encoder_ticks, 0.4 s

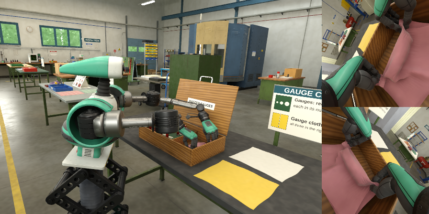R joints 103 6 -104 91 -124 91 -71, 520 54 59, 5 -5 -100, 93 -37 7, 0, tips 16 33 124, 21 47 125, 7 45 125, -13 47 122, -27 49 109. L joints 95 35 -95 60 119 -55 -68, 661 156 54, 20 5 -98, -20 98 1, 0, tips 14 -39 122, 22 -44 124, 3 -46 125, -13 -47 122, -28 -49 110. Torso joints 228. Base. Camera 261 -986 573, 7 97 -25, 100 -7 3
3215,2122,868,3089,632,3087,1245,0,16,33,124,21,47,125,7,45,125,-13,47,122,-27,49,109,3128,2443,972,2727,3401,1426,1271,0,14,-39,122,22,-44,124,3,-46,125,-13,-47,122,-28,-49,110,228,0,0,2048

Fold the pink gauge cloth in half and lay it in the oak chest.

3242,2091,852,3070,623,3146,1257,0,18,57,114,19,32,118,5,39,122,-13,48,121,-27,49,109,3100,2469,1020,2745,3432,1450,1193,0,18,-59,113,19,-32,117,5,-39,121,-13,-47,122,-28,-49,110,228,0,0,2048
